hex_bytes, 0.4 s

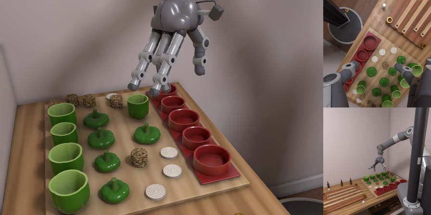R 47 300 668, 9 99 -11, -66 -2 -75, 100, tips 0 -63 176, 30 125 157, 0 60 178, -30 125 157. Base. Camera 569, 0 50 87, 100 1 0

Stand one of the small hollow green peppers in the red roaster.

7FA803800800800800577800800800800800800800800800800800800D8D7915F3
